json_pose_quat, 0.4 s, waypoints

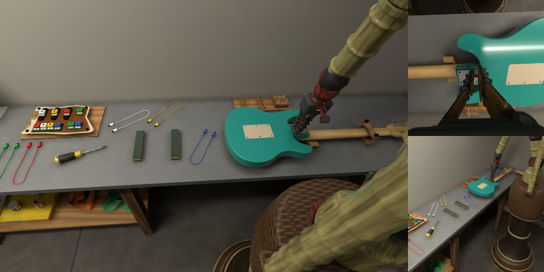R 495 -101 122, 10 1 -99, -2 100 0, 8. Base. Camera -89 362 832, 62 -7 -78, -7 -100 3
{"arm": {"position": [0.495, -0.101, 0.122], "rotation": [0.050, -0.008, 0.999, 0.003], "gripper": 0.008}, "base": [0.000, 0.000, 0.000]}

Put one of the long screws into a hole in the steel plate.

{"arm": {"position": [0.495, -0.101, 0.105], "rotation": [0.049, -0.004, 0.999, 0.002], "gripper": 0.000}}
